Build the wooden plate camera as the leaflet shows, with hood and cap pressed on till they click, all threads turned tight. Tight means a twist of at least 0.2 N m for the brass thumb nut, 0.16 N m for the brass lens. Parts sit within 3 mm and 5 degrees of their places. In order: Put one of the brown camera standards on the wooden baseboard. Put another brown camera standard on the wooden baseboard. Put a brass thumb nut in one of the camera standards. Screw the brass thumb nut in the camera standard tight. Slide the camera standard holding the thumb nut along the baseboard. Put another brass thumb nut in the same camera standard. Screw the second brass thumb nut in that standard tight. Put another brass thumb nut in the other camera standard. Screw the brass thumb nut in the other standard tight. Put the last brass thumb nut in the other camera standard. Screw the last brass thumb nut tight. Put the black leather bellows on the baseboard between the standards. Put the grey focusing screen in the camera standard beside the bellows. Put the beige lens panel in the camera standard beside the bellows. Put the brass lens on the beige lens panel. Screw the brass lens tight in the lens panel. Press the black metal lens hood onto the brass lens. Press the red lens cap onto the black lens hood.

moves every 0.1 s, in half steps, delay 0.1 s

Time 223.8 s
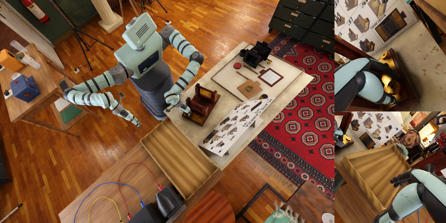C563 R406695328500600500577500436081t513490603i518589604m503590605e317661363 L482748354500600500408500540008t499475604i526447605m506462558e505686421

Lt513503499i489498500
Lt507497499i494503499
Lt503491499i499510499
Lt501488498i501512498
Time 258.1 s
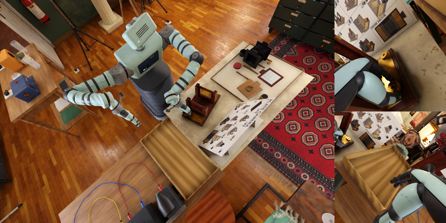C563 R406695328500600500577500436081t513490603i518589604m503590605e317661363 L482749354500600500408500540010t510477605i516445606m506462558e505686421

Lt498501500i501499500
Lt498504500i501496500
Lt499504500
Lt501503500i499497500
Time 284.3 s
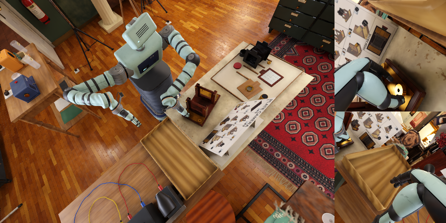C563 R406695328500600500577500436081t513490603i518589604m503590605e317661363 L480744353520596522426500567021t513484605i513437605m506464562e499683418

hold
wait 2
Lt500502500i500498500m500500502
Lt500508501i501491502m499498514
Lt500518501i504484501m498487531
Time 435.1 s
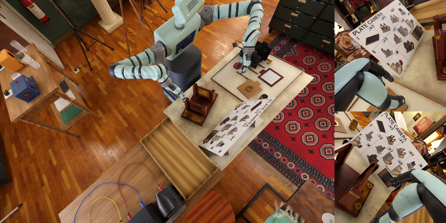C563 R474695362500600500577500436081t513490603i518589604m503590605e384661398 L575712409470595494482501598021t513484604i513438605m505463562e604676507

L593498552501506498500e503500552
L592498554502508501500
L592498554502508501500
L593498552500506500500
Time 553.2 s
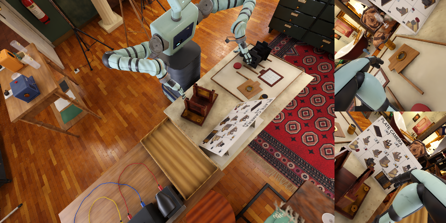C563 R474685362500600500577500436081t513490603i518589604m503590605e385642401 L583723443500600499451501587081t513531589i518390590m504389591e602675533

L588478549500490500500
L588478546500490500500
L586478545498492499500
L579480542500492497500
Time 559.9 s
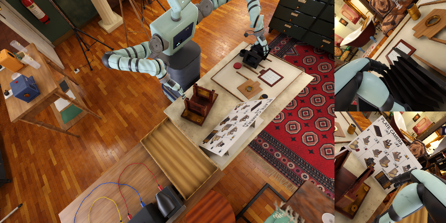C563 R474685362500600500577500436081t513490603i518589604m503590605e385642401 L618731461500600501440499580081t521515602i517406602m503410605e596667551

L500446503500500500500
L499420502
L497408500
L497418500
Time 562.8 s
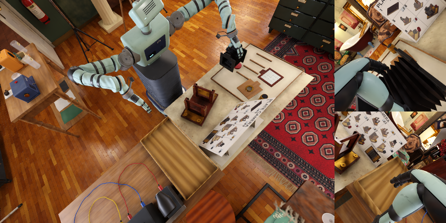C563 R424685344500600500577500436081t513490603i518589604m503590605e335642383 L568708443500600501440499580081t519515602i518406602m503409605e544659535

hold
hold
hold
L489468494500498500500
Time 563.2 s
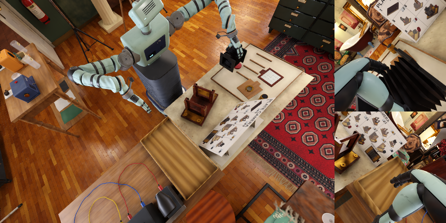C563 R424685344500600500577500436081t513490603i518589604m503590605e335642383 L568708443499600501440499580081t519515602i518406602m503409605e544659535

L480438483500496500500
L475416474500494500500
L467408468500492500500
L455414454500490500500
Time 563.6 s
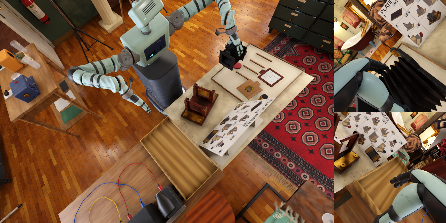C563 R424685344500600500577500436081t513490603i518589604m503590605e335642383 L565697439499600501438499578081t518515602i518406602m503409605e545658532

L443428442500490500500
L434452431498490499500
L429474424498490499500
L424486421500490500500
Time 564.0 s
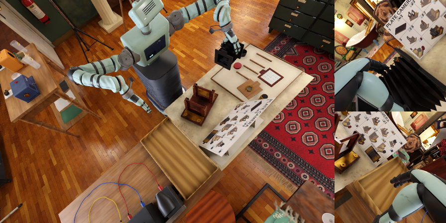C563 R424685344500600500577500436081t513490603i518589604m503590605e335642383 L556683429499600501433499574081t518515602i518406602m503409605e550657515

L424492421500490500500
L423496422500490500500
L423496422498490499500
L423496422498490499500
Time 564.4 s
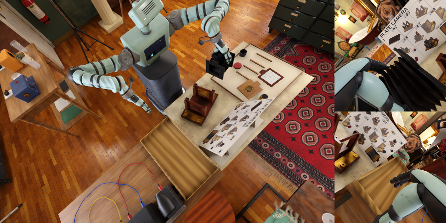C563 R424685344500600500577500436081t513490603i518589604m503590605e335642383 L538681409499600502426498567081t518515602i518406602m503409605e549654492

L426498422497490500500
L426500422497490500500
L425502424499490502500
L428510426499488502500
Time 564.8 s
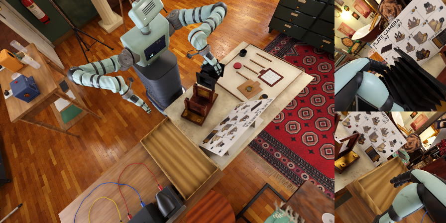C563 R424685344500600500577500436081t513490603i518589604m503590605e335642383 L522682390500600501421499561081t518515602i518406602m503409605e540649469

L435518434497488500500
L451522448497490500500
L466520465497492500500e464522455
L482512484497494500500e481518476
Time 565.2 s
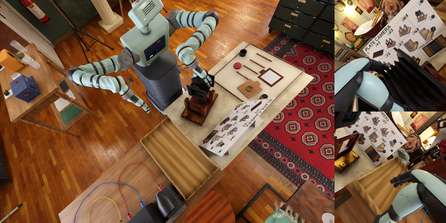C563 R423685344500600500577500436081t513490603i518589604m503590605e335642383 L508686375500600502416499554081t518515602i518406602m503409605e527648452

hold
hold
hold
hold
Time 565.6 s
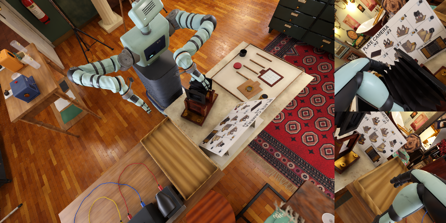C563 R424685344500600500577500436081t513490603i518589604m503590605e335642383 L505688372500600501414499551081t518515602i518406602m503409605e525649449

hold
L502500504499502502500
L504504505498504503500
L504506505495506504500
L504506505495506504500
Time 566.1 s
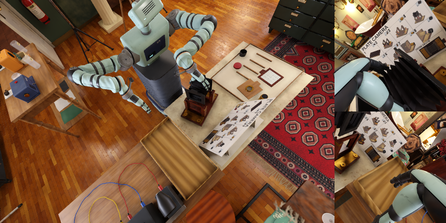C563 R423685344500600500577500436081t513490603i518589604m503590605e335642383 L505689373498600500415499553081t518515602i518406602m503409605e526651449

L504506505498506503500
L504506505498504503500
L502506504
L500506503499502502500
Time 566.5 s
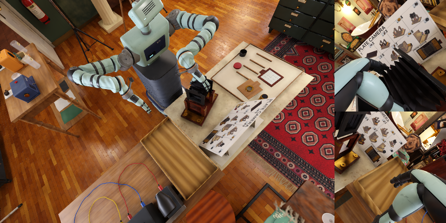C563 R424685344500600500577500436081t513490603i518589604m503590605e335642383 L506691373496600497417498556081t518515602i518406602m503409605e529654451

L500508503
L502506504
L500506503
L499506504
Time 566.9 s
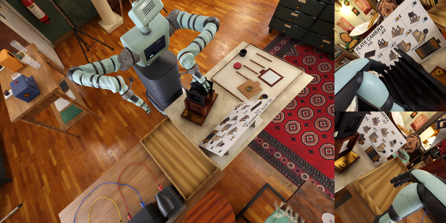C563 R424685344500600500577500436081t513490603i518589604m503590605e335642383 L506693373495600497418498557081t518515602i518406602m503409605e529655452

L499502504
hold
hold
L500496503
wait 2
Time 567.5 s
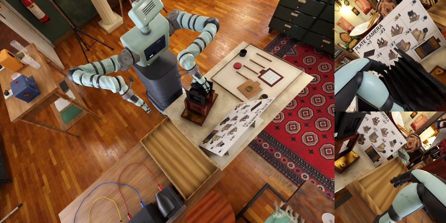C563 R424685344500600500577500436081t513490603i518589604m503590605e335642383 L506695373495600497418498557081t518515602i518406602m503409605e530656451

L501496506
hold
hold
L500518503
L500540503
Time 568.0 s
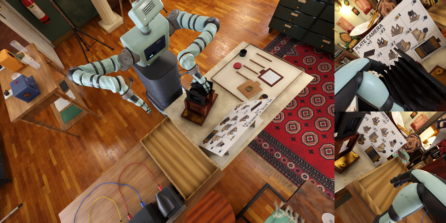C563 R424685344500600500577500436081t513490603i518589604m503590605e335642383 L506695373495600497418498557081t518515602i518406602m503409605e530656452

L500558503
L500566503
L499568504
L499566504
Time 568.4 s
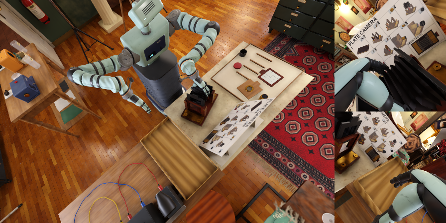C563 R424685344500600500577500436081t513490603i518589604m503590605e335642383 L507707373495600497418498557081t518515602i518406602m503409605e531663451

L499552504
L499536504
L499524504
L500518503
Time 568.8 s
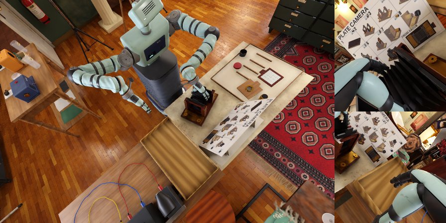C563 R424685344500600500577500436081t513490603i518589604m503590605e335642383 L506719373495600497418498557081t518515602i518406602m503409605e531671451

L500510503
hold
hold
hold
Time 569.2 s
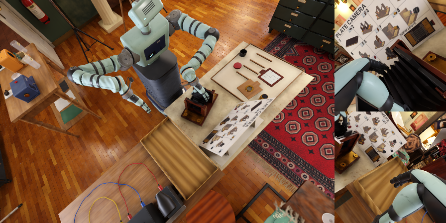C563 R423685344500600500577500436081t513490603i518589604m503590605e335642383 L506722373495600497418498557081t518515602i518406602m503409605e531672451

Lt498480504i500518505m500511501
Lt501500500i500500501m500500501
Lt500501500i500499500m500499500
Lt500501500i500501500m500499499
Lt500501500i500501500m500499498
Li500499499m500498498
Lt498505496i500494495m500493495
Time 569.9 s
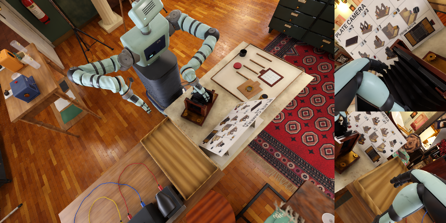C563 R424685344500600500577500436081t513490603i518589604m503590605e335642383 L506723373495600497418498557081t519519600i518403600m503406604e531672451

Lt499509493i500488490m500488492
Lt495511490i500487489m500487490
Lt495507493i500492493
Lt496502497i500499499
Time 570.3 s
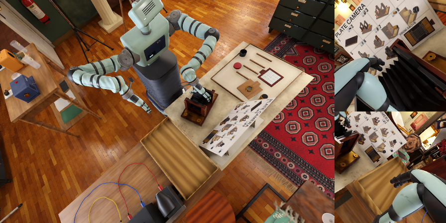C563 R424685344500600500577500436081t513490603i518589604m503590605e335642383 L506723373495600497418498557081t516529592i518391591m503394595e531673451

Li500502502
L500482503
L500456503
L499432504
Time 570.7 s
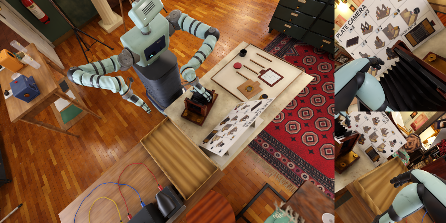C563 R424685344500600500577500436081t513490603i518589604m503590605e335642383 L507720373495600497418498557081t513529591i518392591m503392592e531672451

L500416503
L500418503
L500430503
L500452503
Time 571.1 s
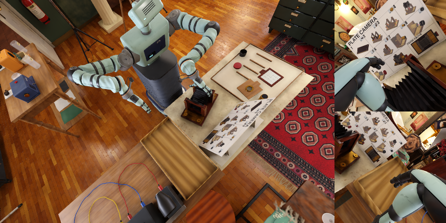C563 R423685344500600500577500436081t513490603i518589604m503590605e335642383 L506706373495600497418498557081t513529591i518392592m503392592e531662451

L500478503
hold
hold
B501502500
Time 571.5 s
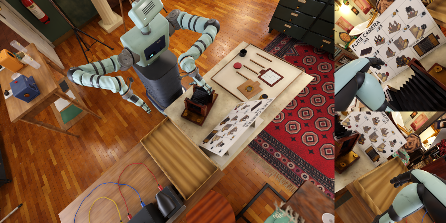C563 R424685344500600500577500436081t513490603i518589604m503590605e335642383 L506700373495600497418498557081t513529591i518392592m503392592e530659452

B504509500
B509520500
B513530500
B517539501
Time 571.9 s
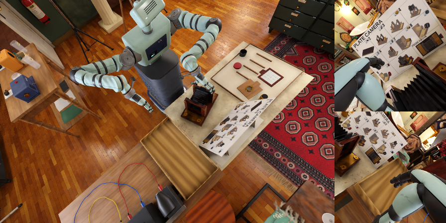C563 R429686345500600500577500436081t513490603i518589604m503590605e340642384 L512700375496600497418498557081t513529591i518392592m503392592e535659453

B520547501
B523552501
B525556501
B526559501
